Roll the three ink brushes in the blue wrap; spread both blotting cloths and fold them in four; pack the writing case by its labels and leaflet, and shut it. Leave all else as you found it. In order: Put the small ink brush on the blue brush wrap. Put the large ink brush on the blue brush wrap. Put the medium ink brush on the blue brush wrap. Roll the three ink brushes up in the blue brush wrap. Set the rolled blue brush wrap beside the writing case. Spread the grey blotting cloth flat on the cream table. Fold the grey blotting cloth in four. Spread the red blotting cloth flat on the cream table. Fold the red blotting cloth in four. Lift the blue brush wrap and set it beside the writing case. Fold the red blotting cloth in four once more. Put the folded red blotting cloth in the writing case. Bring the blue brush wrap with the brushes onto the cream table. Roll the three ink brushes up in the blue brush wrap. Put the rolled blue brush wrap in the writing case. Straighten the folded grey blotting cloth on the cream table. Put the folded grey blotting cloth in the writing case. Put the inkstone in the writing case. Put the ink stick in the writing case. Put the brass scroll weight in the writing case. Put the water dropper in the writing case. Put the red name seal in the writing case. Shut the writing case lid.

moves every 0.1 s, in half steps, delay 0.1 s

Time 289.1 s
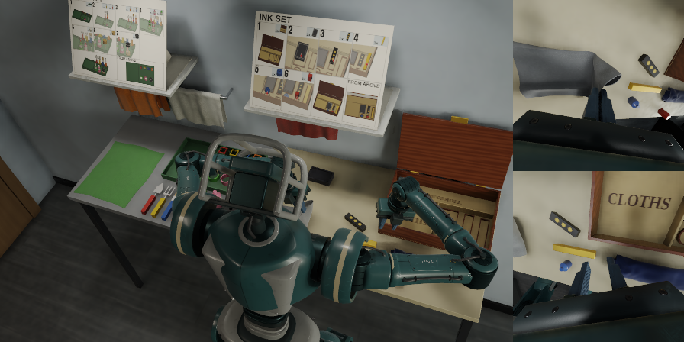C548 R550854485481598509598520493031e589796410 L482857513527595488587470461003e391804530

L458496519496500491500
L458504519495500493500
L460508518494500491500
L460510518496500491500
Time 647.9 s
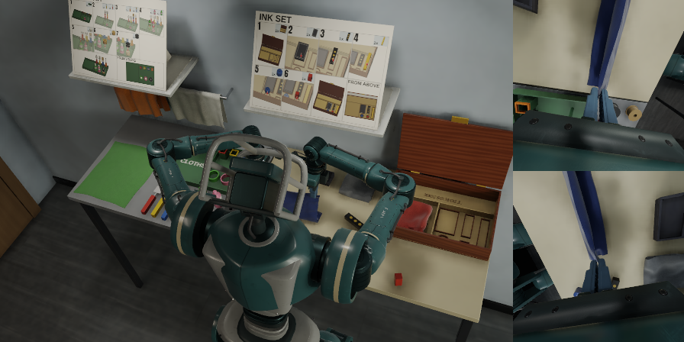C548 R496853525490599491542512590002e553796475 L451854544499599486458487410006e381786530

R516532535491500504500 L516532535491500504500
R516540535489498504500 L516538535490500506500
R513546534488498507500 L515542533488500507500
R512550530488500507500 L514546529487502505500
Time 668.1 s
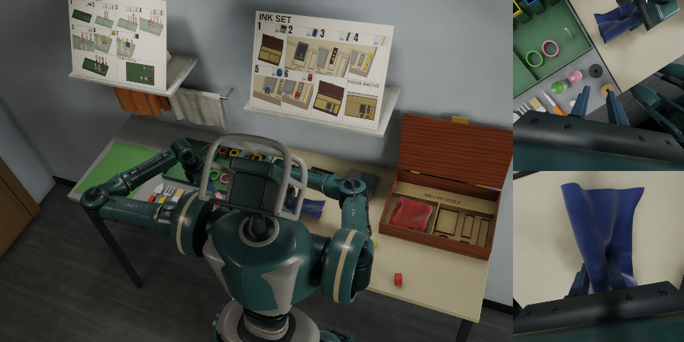C548 R468878532500600500541500591030e523806483 L409836530524597504536495407031e335782484

R500498500
R500496500
R500494500
R502490499
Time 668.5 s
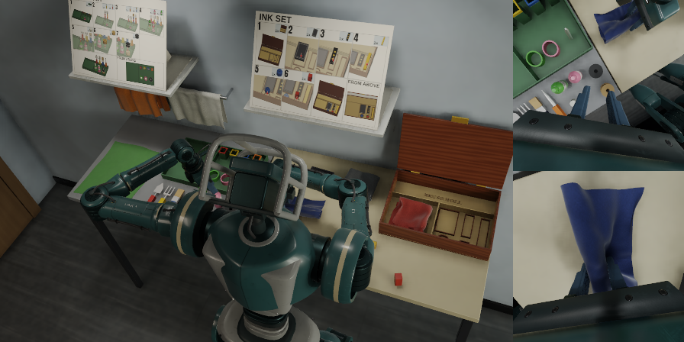C548 R468878532500600500541500591030e524806483 L409836530524597504536495407031e335782484

R502486499
R502482499
R502478499
R504474500
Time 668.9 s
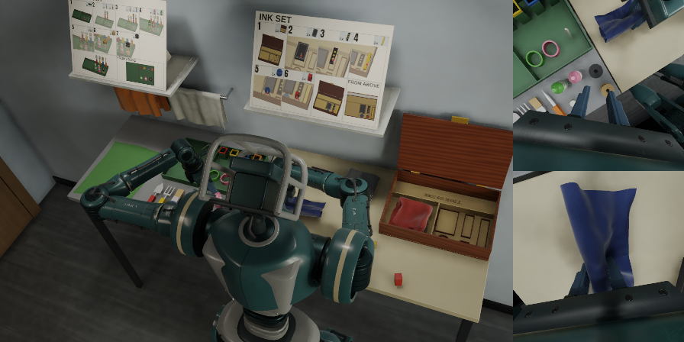C548 R468875531500600500541500591030e525804484 L409836530524597504536495407031e335782484

R504478500
R504484499
R502490499
hold
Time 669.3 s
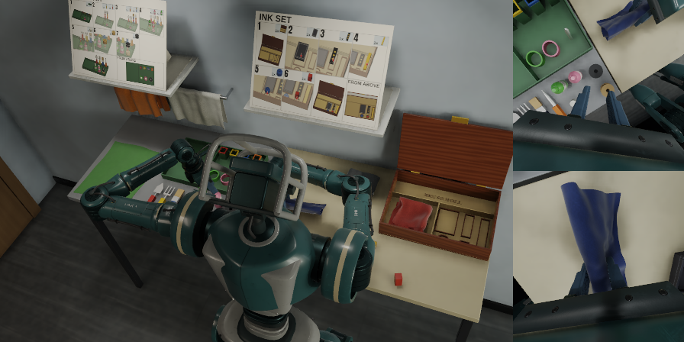C548 R469871531500600500541500591030e526803484 L409836530524597504536495407031e335782484

hold
hold
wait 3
R506494498
R513486495
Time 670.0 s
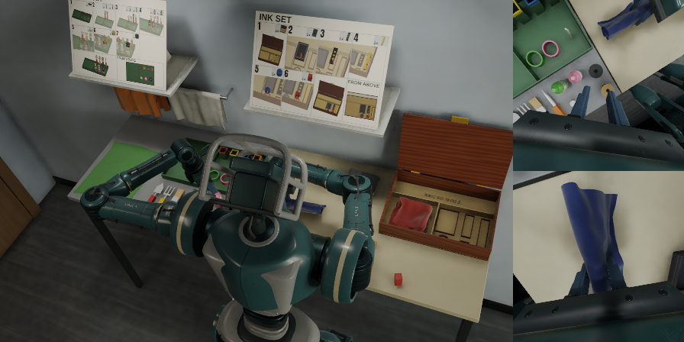C548 R469870531500600500541500591030e527803484 L409836530524597504536495407031e335782484

R519480493
R519476493
R522474491
R524472491e529480497
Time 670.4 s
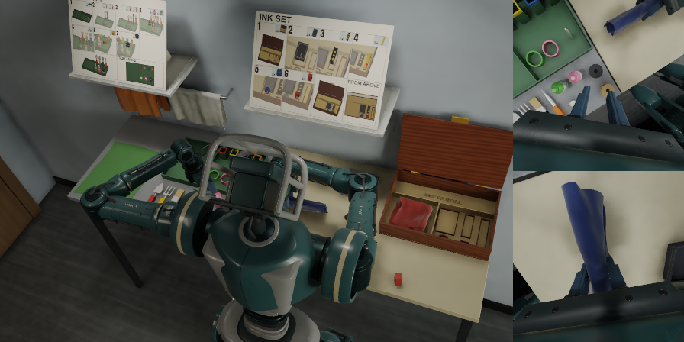C548 R473865530500600500541500591030e532800483 L409836530524597504536495407031e335782484

R529474491e531478497
R529474491
R530476488
R532476488
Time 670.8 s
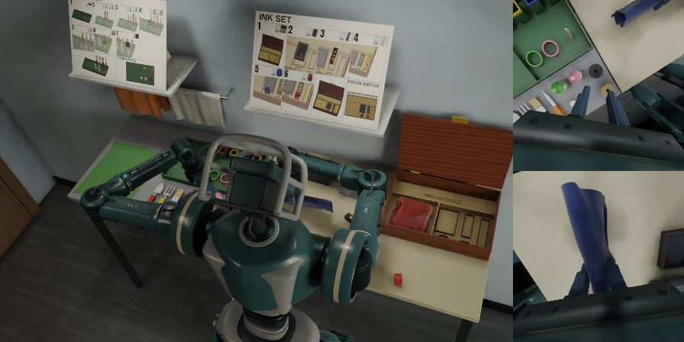C548 R479860528500600500541500591030e539797482 L409836530524597504536494407031e335782484

R535480486
R537480485
R543480483
R548480481
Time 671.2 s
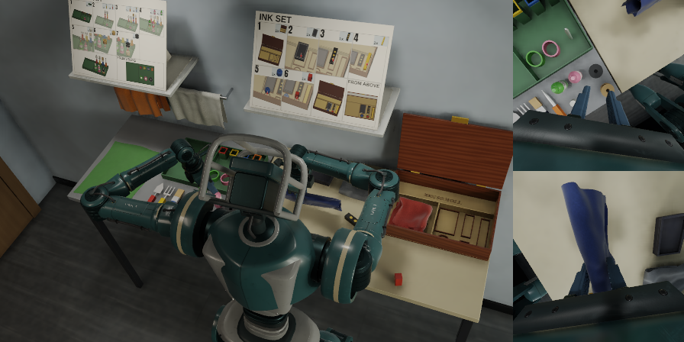C548 R487856525500600500541500591030e547795479 L409836530525597504536495407031e335782484

R554480479
R556482478
R560482477
R561484476e551484465
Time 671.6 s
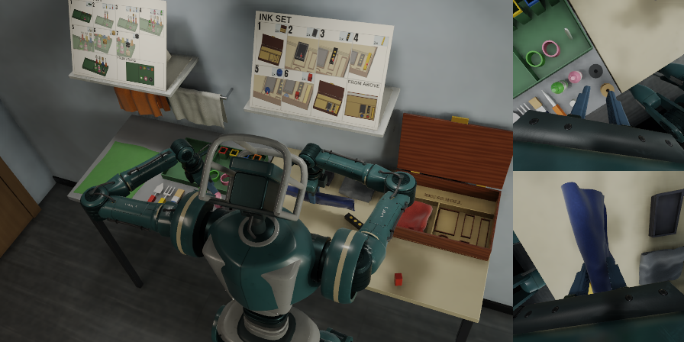C548 R499852520500600500541500591030e558793472 L409836530525597504536495407031e335782484

R563486475
R563488475
R562492478
R562492478
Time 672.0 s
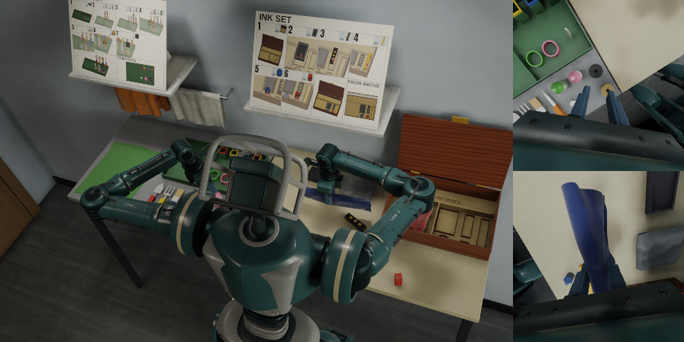C548 R512850515500600500541500591030e568791464 L409836530524597504536494407031e335782484

R564496477
R566498476
R570498477
R572498476e537490447
